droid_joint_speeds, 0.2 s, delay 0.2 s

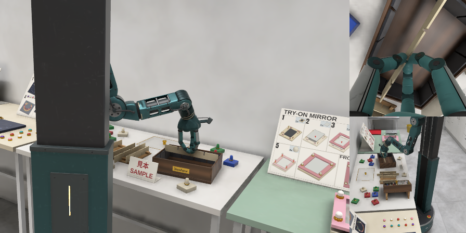R joints 78 9 95 32 -76 120, 221 -398 82, 0 -13 -99, -94 35 -4, 0, tips 0 -10 152, 7 4 152, -6 4 151. Torso joints 823. Base. Camera -1104 -286 538, 97 -3 -23, -1 -100 6

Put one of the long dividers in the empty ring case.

[0.00, -0.01, 0.00, 0.00, 0.01, -0.01, 0.99, 0.000, 0.000, 0.000, 0.005, 0.000, 0.000, 0.000, -0.005, -0.001, 0.000, 0.000, 0.000, 0.00]
